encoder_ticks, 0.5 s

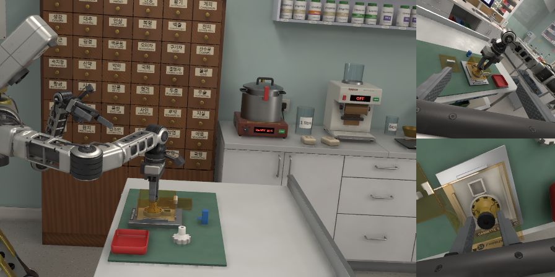R joints 79 48 -74 85 -98 97 63, 506 -280 929, 0 0 -100, -46 -89 0, 37. L joints 31 16 -12 139 -120 81 24, 388 26 1113, 48 -84 -24, -75 -54 38, 110. Torso joints 384. Camera 3 -1825 1540, 39 89 -24, 92 -39 7
2950,2591,1207,3012,934,3155,2764,37,2404,2234,1906,3634,683,2966,2319,110,384

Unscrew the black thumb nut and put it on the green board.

2935,2589,1225,3014,922,3160,3485,37,2400,2234,1906,3634,682,2964,2316,110,386
